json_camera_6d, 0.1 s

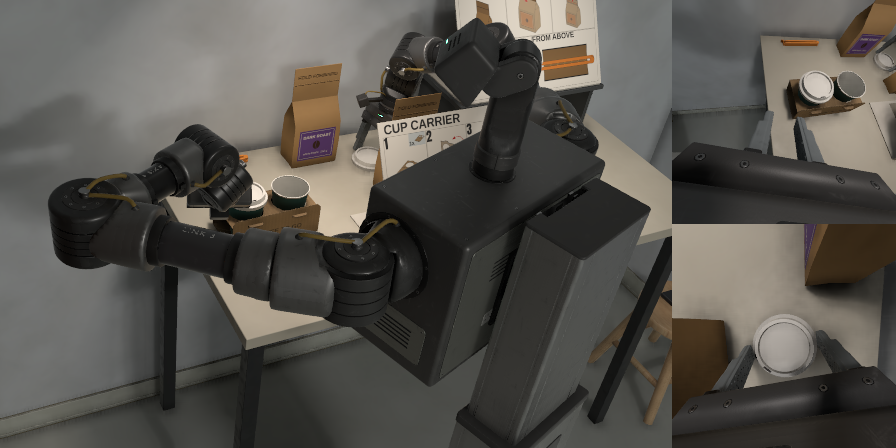R 83 -164 2168, -36 84 41, -60 -54 58, 86. L -224 -42 1686, -20 12 97, 98 0 20, 30. Base. Camera 1191, 12 -79 -60
{"right": {"position": [0.083, -0.164, 2.168], "rotation": [-0.712, 0.036, -0.702, -0.603, -0.542, 0.585], "gripper": 0.086}, "left": {"position": [-0.224, -0.042, 1.686], "rotation": [-0.028, -0.992, 0.120, 0.980, -0.004, 0.198], "gripper": 0.030}, "base": [0.000, 0.000, 0.000]}

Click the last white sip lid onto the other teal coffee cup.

{"right": {"position": [0.088, -0.190, 2.149], "rotation": [-0.712, 0.035, -0.701, -0.603, -0.543, 0.585], "gripper": 0.072}, "left": {"position": [-0.224, -0.042, 1.686], "rotation": [-0.028, -0.992, 0.119, 0.980, -0.004, 0.198], "gripper": 0.030}, "base": [0.000, 0.000, 0.000]}
